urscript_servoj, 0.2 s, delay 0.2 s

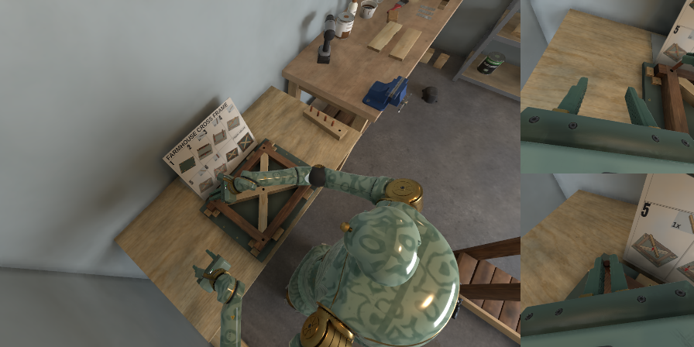R joints 68 0 -56 63 -151 52 -8, 681 102 959, 59 59 -55, 70 -71 0, 10. L joints 30 66 -27 134 51 -81 -101, 516 318 997, 82 0 -58, 0 -100 0, 60. Torso joints 302. Base. Camera 247 231 1912, 31 -32 -89, -79 -62 -5
servoj([1.1924, 0.0085, -0.9814, 1.0942, -2.6355, 0.9066, -0.1458]) # right
rq_move(231) # right
servoj([0.5248, 1.1555, -0.4639, 2.3369, 0.8911, -1.4168, -1.7682]) # left
rq_move(117) # left
set_torso([0.302])
set_base([0.000, 0.000, 0.0000])

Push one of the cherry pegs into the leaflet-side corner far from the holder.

servoj([1.1786, 0.0082, -0.9807, 1.0820, -2.6302, 0.8860, -0.1521]) # right
rq_move(255) # right
set_base([0.000, 0.000, -0.0003])
